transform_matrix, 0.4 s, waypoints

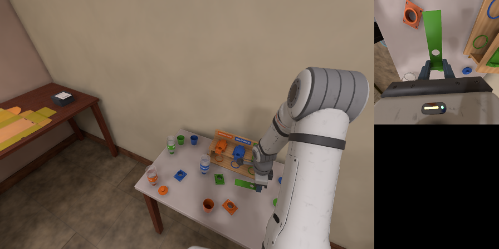R 471 -78 137, -2 -17 -99, 99 -11 -1, 30. Base. Camera 7 166 856, 75 14 -65, 19 -98 0
matrix: 0.104 0.994 -0.025 0.471 0.980 -0.107 -0.166 -0.078 -0.168 -0.007 -0.986 0.137; gripper: 0.030
base: 0.000 0.000 0.000

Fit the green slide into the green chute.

matrix: 0.541 0.835 -0.098 0.499 0.825 -0.550 -0.130 -0.080 -0.162 -0.010 -0.987 0.162; gripper: 0.024
